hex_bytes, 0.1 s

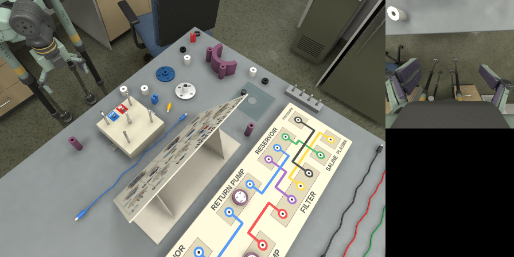R -414 673 544, 0 100 0, -68 0 -73, 120. Base. Camera 783, 2 88 47, 100 -3 0

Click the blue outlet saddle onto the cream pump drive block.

80080080080080080000180C87E822
